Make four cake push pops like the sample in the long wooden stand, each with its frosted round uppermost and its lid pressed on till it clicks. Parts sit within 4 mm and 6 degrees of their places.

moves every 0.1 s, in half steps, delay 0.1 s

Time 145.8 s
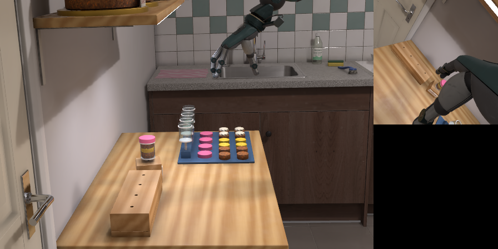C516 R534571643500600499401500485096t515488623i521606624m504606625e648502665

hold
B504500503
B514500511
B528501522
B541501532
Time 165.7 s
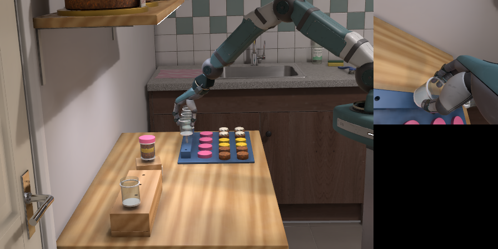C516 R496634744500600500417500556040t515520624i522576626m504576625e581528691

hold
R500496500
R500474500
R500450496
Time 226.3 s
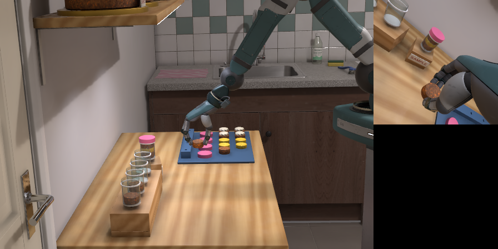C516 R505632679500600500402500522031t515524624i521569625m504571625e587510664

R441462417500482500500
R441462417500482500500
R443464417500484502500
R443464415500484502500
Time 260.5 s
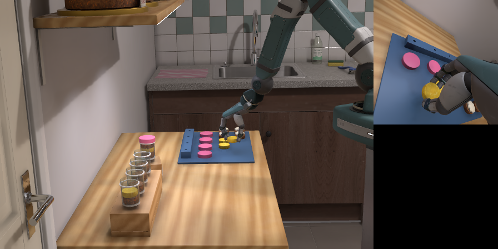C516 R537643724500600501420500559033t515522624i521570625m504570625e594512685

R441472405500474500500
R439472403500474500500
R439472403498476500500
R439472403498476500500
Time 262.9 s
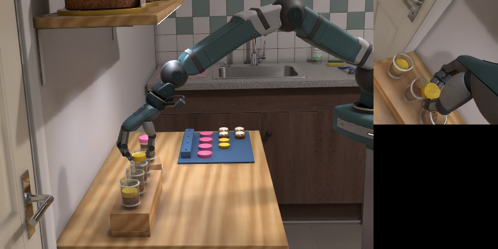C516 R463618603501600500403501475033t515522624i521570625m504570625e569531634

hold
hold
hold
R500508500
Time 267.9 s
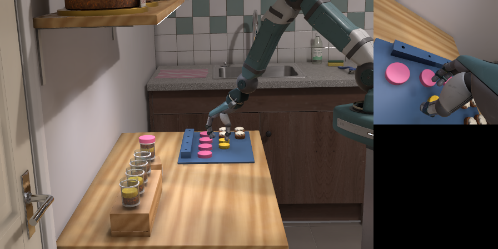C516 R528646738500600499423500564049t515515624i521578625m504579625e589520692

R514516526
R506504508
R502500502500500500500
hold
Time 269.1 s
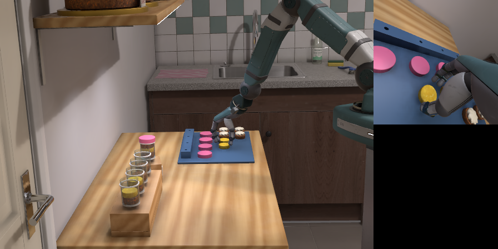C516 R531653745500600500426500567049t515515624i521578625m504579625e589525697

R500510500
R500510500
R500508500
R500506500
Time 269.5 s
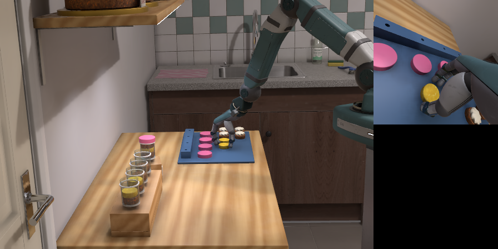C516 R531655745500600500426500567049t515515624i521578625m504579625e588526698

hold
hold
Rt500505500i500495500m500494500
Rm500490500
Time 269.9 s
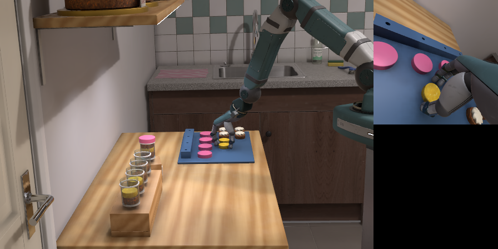C516 R531656745500600500426500567049t515515624i521578625m504579625e587527699

Rm500495500
Rt500504500i500496500m500495500
Rt499504500i500496500m500497500
Ri500496500
Rt500502500i499500500m500499500
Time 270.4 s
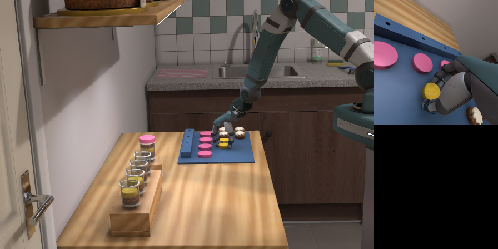C516 R531656745500600500426500567036t516520624i521572625m504571626e587527699

Rt501506499i500498500m500498499
hold
Rt501508499i500496499m500496499
Rt500507499
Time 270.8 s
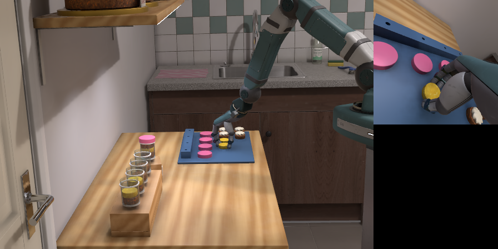C516 R531656745500600500426500567035t516521624i521571625m504571625e587527699

Ri500496499
hold
R500496498
R498474492500498500500
R492452480500496500500
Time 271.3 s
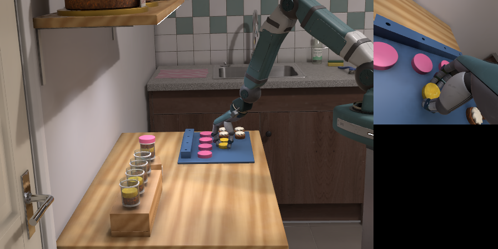C516 R531655744500600500426500567033t516522624i521570625m504570625e587526698

R479446452500490500500t500504499i500498500m500497499
R469454424500484500500
R461462409500480500500
R457468405500480500500t500505499
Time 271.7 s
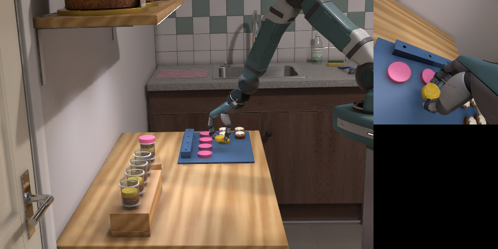C516 R526644732500600500420500560034t516521624i521570625m504570625e590518691

R455470403498478500500t500506499i500497499
R455472401498478500500t500507499
R453472403498478500500
R453472403500478500500
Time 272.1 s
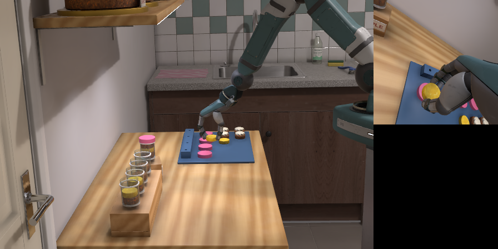C516 R517638712500600500411500546034t516521624i521570625m504570625e589513679

R451470403500478500500
R451470403498478500500
R449470403498478500500
R449472405500478500500
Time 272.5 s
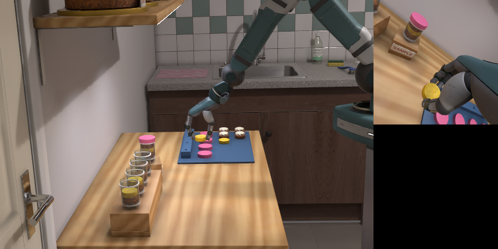C516 R507631691500600500405500531033t516521624i521570625m504570625e588510670

R447472405500480500500
R447472405498480500500
R447472405498482500500t500506499
R447470407500482502500t500505499i499498500
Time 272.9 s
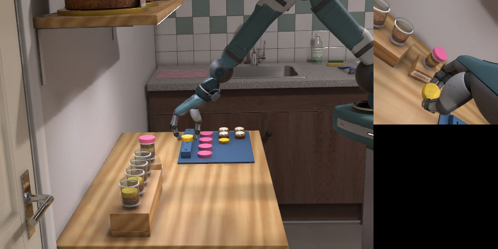C516 R496625671501600500401501515033t516521624i521570625m504570625e587510661

R445470407500482502500t500506499i499497500
R443472407500482500500
R443478407500482500500t500507499
R443484409500484500500
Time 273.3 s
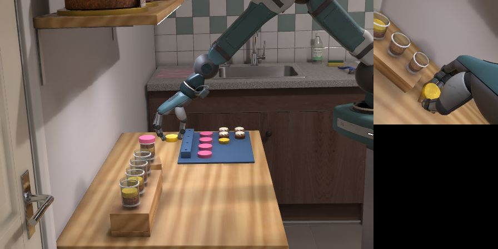C516 R484619651501600501400501501034t516521624i521570625m504570625e583512654

R441490409498486502500
R439494409498486502500
R439498411500486500500
R443502419500488500500
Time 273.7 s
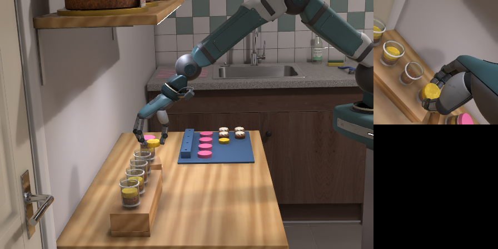C516 R471617632501600500401501490033t516522624i521570625m504570625e576519647

R457508437500492502500
R471510456500494502500
R486506476
hold
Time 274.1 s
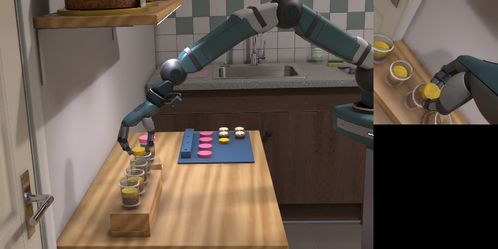C516 R462619620501600501401501483033t516522624i521570625m504570625e569528641

hold
R502498500500500502500
hold
R500500500
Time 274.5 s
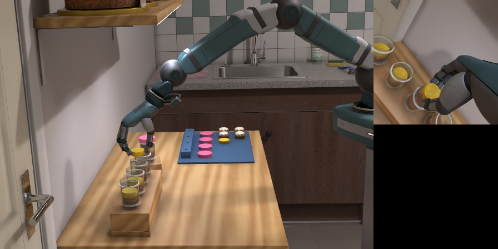C516 R462619619500600500401500483033t516522624i521570625m504570625e569529641

hold
R500508502
R500516502
R500520500
R500518500t500505499
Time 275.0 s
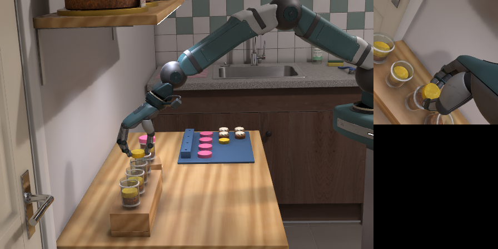C516 R462620620500600500401500483033t516522624i521570625m504570625e569529641

Rt500502500i500499500m500499500
Rt500499500i500501500m500501500
R500500500t500497500i500504500m500504500
Rt500495500i500506500m500506500
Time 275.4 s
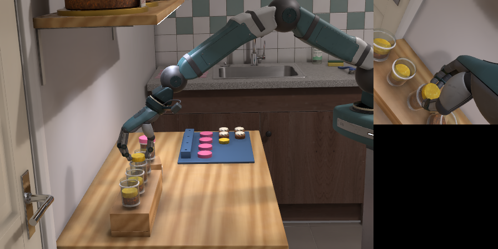C516 R462623620500600500401500483035t515521624i521571626m504571626e568530641

Rt500493500i500508500m500509500
Rt500496500m500506500
Ri500503500
hold
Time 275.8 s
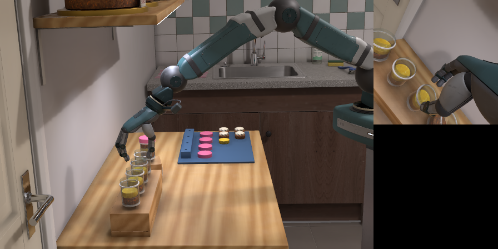C516 R462623620500600500401500483049t515515624i521578626m504579626e568530641

hold
hold
hold
R510482516500502500500
R522468534500506500500
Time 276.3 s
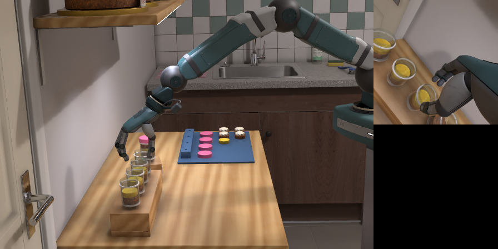C516 R462623620500600500401500484049t515515624i521579626m504579626e568530641

R539474557500510500500
R551488577500512498500
R557498589500514498500
R557500591500514500500
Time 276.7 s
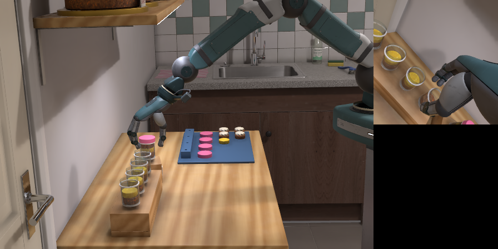C516 R471618634500600500400500491049t515515624i521579626m504579626e574521646

R557502593500516500500
R555508595500516498500
R553516597500516498500
R551520595500518500500
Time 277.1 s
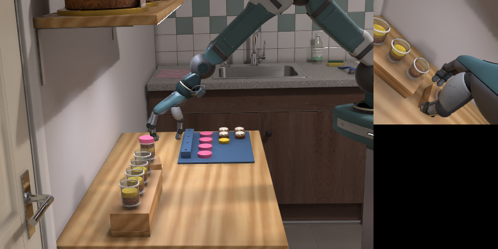C516 R484619654500600500400500504049t515515624i521579626m504579625e582513653

R551522595500518500500
R551522595500518498500
R551524597500520498500
R551524597500520500500
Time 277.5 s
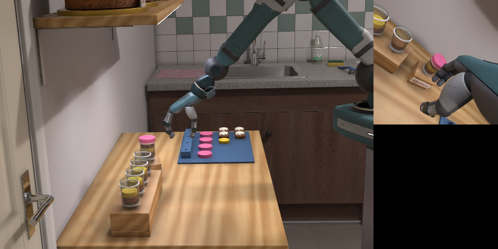C516 R495624674500600500402500518049t515515624i521579626m504579626e586510661

R549524597502520500500
R549522597502520500500
R547524599500520498500
R547524599500522498500
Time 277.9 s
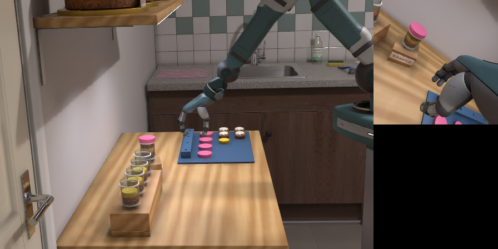C516 R505629694500600500406500533049t515515624i521579626m504579626e588510668

R547524599500522500500
R547522599502522500500
R545522601502522500500
R543522601500522500500
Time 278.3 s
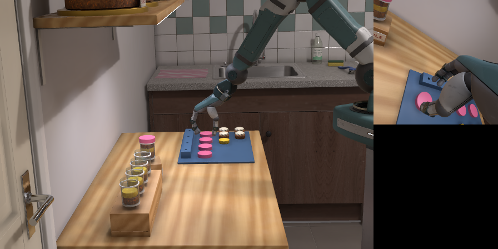C516 R515634715500600500412500548049t515515624i521579626m504579626e589512678

R543524601500520500500
R543524601502520500500
R543524601502520500500
R541522601500520500500
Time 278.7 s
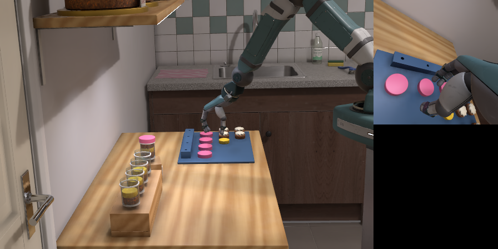C516 R523639737500600500421500562049t515515624i521579626m504579626e590516688

R541526597500518500500
R537530591502516500500
R527536568502512500500
R517536540500508500500
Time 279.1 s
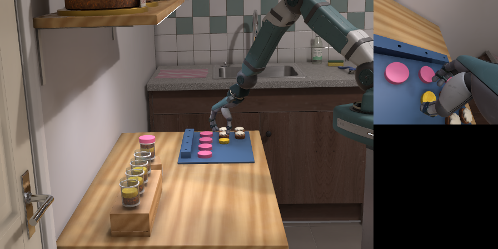C516 R531646757500600500430500572049t515515624i521579626m504579625e592523699

R510524518
hold
hold
hold
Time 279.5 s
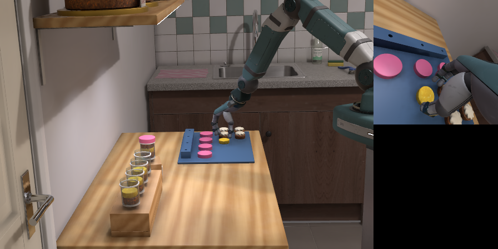C516 R532650760500600500432500573049t515515624i521579626m504579625e591527703

R500500500
R500504500
R500508500
R498510500
R498510500
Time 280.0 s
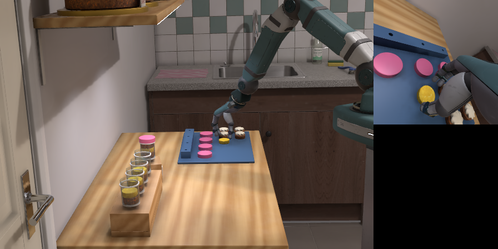C516 R532651760500600500432500573049t515515624i521579626m504579626e591528703

R500510500
R500510500
R500510500
R500510500
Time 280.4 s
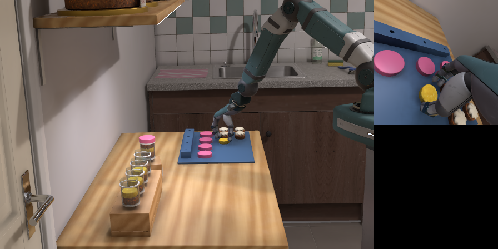C516 R532653760500600500432500573049t515515624i521579626m504579625e590529704

R500510500
R500510500
hold
hold
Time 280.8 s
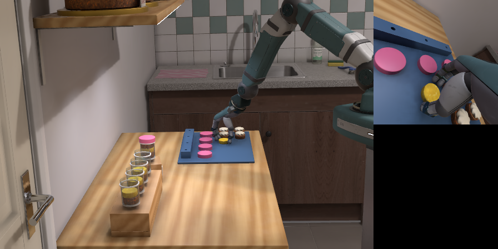C516 R532656761500600500432500573049t515515624i521579626m504579625e589531705

Rt500506500i500494500m500494500
Ri500490500m500490500
Ri500495500m500495500
Rt500504500i500495500m500494500
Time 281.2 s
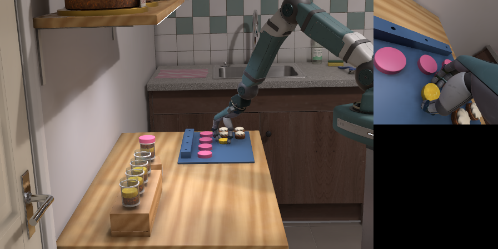C516 R532656761500600500432500573038t515519624i521572626m504573626e589531705

Rt499500500
Rt500502499i500496499m500498499
Rt500506499i500496499m500499499
hold
Rt501507500i500496500m500498500
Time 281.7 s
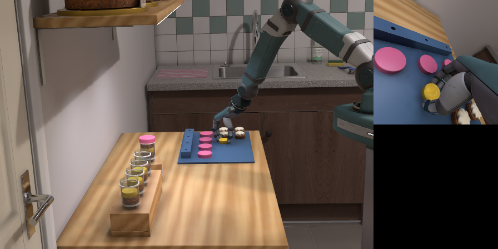C516 R532656760500600500432500573035t515520624i521570625m504570625e589531705

Rt501506499
Rt501506499i500495499m500497499
R500496498t500507499m500497499
R498474496500498500500
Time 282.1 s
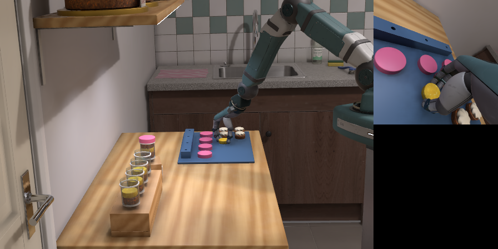C516 R532656760500600500432500573033t515521624i521569626m504570625e589531705

R496448488
R485436464500494500500
R475440438500488500500
R463452419500484500500
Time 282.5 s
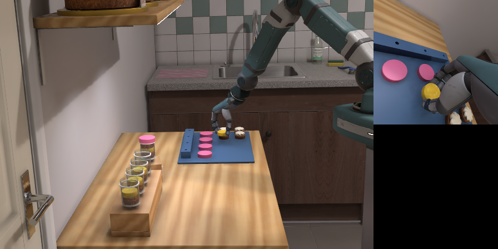C516 R530645755500600500429500571033t515521624i521569625m504570625e591524700

R459464409500482500500
R457468407500480500500
R455468405500480500500
R453468403498480500500
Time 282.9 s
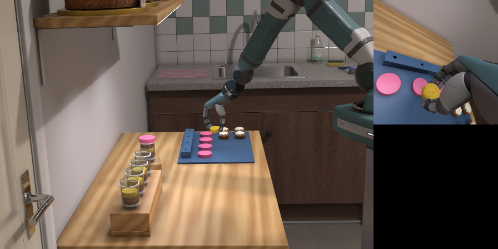C516 R522637736500600501420500560033t515521624i521569625m504570625e591516689

R451470403498480500500
R451470407500478500500
R451470407500478500500
R449468405498480500500
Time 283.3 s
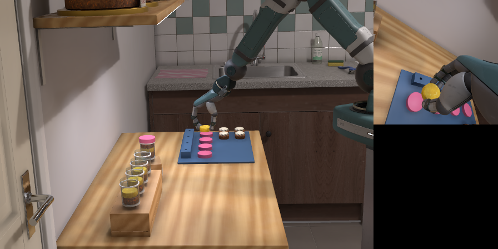C516 R512630715500600501411500546033t515521624i521569625m504570625e591512679

R447468405498480500500
R447468407500480500500
R447470407500480500500
R445470407500480500500
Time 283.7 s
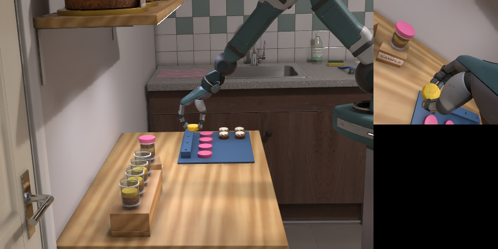C516 R501623696500600500405500532033t515521624i521569625m504570625e590509670

R443470407500480500500
R443476407498482500500
R441484407498482500500t502507499m500498500
R439492407500482500500
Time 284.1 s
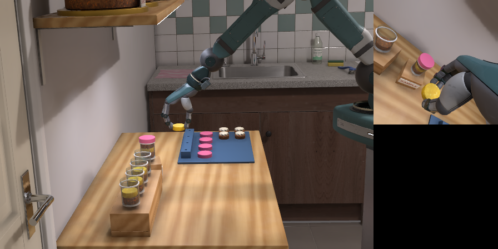C516 R489617676501600500402501518033t515521624i521569625m504570625e587510663

R439498407500482502500
R439500409500484502500
R439500409500484500500
R439502413500486500500
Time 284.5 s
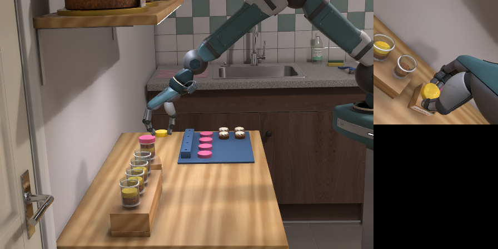C516 R476617656501600500400501504033t516521624i521569625m504570625e580515656

R443504419500488502500
R455506437500490502500
R469510456500494502500
R486508478t499507499
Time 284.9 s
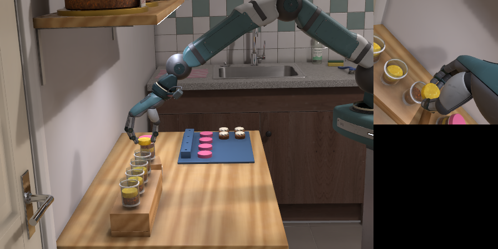C516 R465618641501600500400501495033t516521624i521569625m504570625e572524650

hold
R500498498500500500500
hold
R500500500
